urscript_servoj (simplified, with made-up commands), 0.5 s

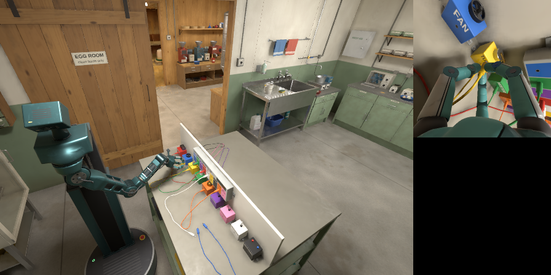R joints -103 31 90 26 -83 62, -83 605 947, 0 82 -57, 86 29 41, 8, tips 0 -12 151, 12 7 151, -11 6 152. Torso joints 644. Base. Camera 957 203 1943, -71 42 -56, 49 87 3
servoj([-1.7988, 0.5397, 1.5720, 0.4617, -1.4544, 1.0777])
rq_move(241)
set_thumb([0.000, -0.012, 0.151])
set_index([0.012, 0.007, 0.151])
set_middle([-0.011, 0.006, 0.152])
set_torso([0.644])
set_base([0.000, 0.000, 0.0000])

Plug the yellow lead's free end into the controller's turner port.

servoj([-1.7591, 0.5684, 1.8281, 0.4887, -1.7062, 1.1715])
rq_move(218)
set_thumb([0.000, 0.014, 0.134])
set_index([-0.019, -0.012, 0.125])
set_middle([0.022, -0.012, 0.125])
set_base([0.000, 0.000, 0.0002])
